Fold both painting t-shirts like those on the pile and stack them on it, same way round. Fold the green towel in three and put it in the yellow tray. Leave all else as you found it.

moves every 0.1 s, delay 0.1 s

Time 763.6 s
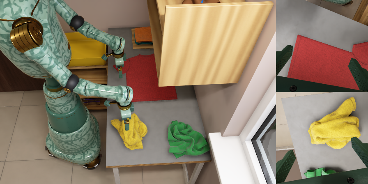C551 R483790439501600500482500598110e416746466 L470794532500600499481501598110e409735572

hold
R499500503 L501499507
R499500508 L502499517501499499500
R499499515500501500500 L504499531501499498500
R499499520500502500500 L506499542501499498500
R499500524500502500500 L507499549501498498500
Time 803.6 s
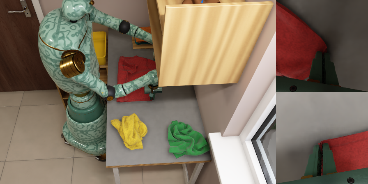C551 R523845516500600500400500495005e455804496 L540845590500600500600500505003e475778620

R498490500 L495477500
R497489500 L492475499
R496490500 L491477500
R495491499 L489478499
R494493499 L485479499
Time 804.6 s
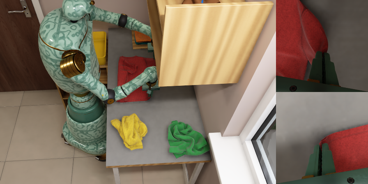C551 R519837516500600500400500494003e455805490 L528824589501600500600499505003e472776635

R491496500 L476489498
R491496500 L476491498
R491497499 L475492499
R491498499 L475494499
R491498499 L474496498
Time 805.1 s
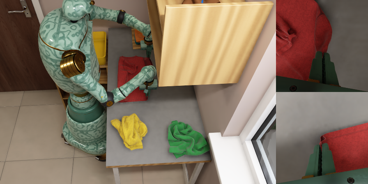C551 R515835516500600500400500495003e454806485 L516818589501600500600499505003e469774643

R491499499 L474499498
R490500500 L475501499
R490500499 L474503499
R491500499 L474503499
R491501500e497501492 L475505498e491506507
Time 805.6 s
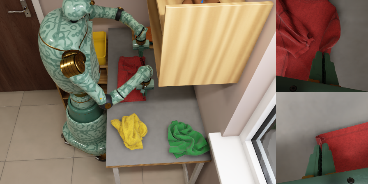C551 R510835515500600500400500495003e451807482 L503818588501600500600499505003e465773650

R491502500e497501491 L475507498e490508506
R491503499e495502493 L477510499e489509505
R492504499e494503495 L479512499
R492505499 L480515499
R493505499 L481517499
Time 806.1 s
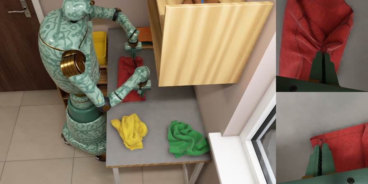C551 R505836515500600500400500495003e449808478 L490822588500600500600500505003e460777653

R494506500 L483519499
R495507500 L486520499
R496508500 L489522500
R497507500 L492523500
R498506500 L495519500
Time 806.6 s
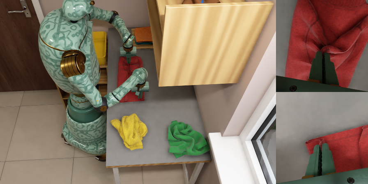C551 R502840515500600500400500495003e444810480 L482833587500600500600500505003e453784654

R499505500 L497513500
L499507500
R499500500
L500500500
hold
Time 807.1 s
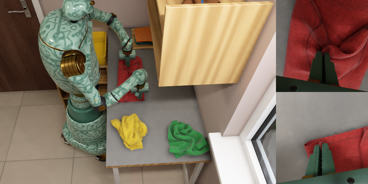C551 R502842515500600500400500495003e442811482 L480839587500600500600500505003e450787653

R500500500
L499500500500500497500
L499500500500500494500
L498500500501500491500
L498500500501500488500
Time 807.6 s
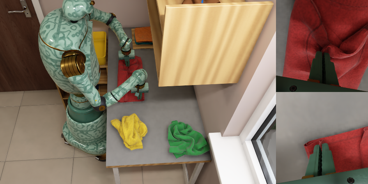C551 R502842515500600500400500495003e442811482 L480840587506600500600494505003e449787654

L498500499501500487500
L498501499501500487500
L498500500501500487500
L498500500500500487500
L498500500500500487500
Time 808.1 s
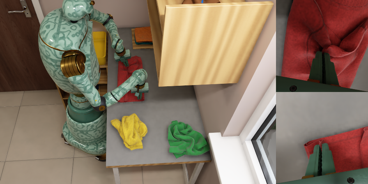C551 R502842515500600500400500495003e442811482 L479840587529596502596471505003e442790655

L498499500501500487500
L498499500501500489500
L499500500501500492500
hold
L499499499
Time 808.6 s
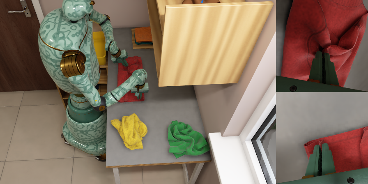C551 R502842515500600500400500495003e442811482 L479840587546589503588453504003e437792656

hold
hold
R498500500500500500523 L499500500500500500519
R496499500 L497499500
R494499499 L495498500
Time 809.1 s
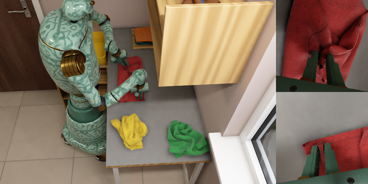C551 R501842515500600500400500495025e442811482 L478840587547588503588453504022e436792656

R493499499 L494498500
R492499500 L493498500
R492499500 L493498500
R493499499 L493498499
R493499499 L492498499
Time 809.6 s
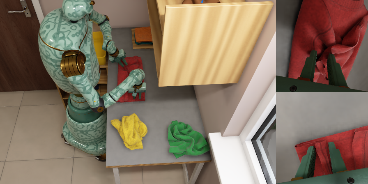C551 R498841515500600500400500495026e440812480 L475839587547588503588453504022e435793657

R493499499 L492498499
R494498500 L493499500
R495498500 L494499500
R496499500 L496499500
hold
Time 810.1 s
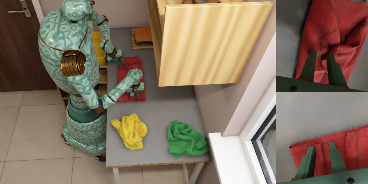C551 R494841514500600500400500495026e438812477 L471838587546588503588453504022e433794657

hold
hold
R499497499500500500508 L500496500500500503512
R497494499 L501491500499500506500
R496491499 L504486499499500509500
R495490498 L506483500499500512500
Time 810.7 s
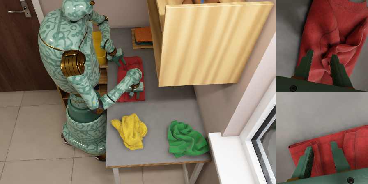C551 R494839514500600500400500495034e439811476 L471836587543590502590457505034e434794656

R493488497500501500500 L508480500499499513500
R493488495500503500500 L509479499499498512500
R492489494500508501500 L511479496499495511500
R491489494501512501500 L513479493498492510500
R492489493501513500500 L515479490498491509500
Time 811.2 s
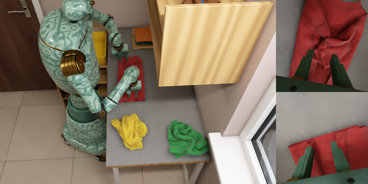C551 R490834513500600499400500501034e444807465 L476826586522597501597478508034e445790654

R492490493500512500500 L516479488498492508500
R493492494500509501500 L513483489499494506500
R495494495500506501500 L509489491499496504500
R498497498500503500500 L505494495499498503500
R499499500500501500500 L501497498499499501500
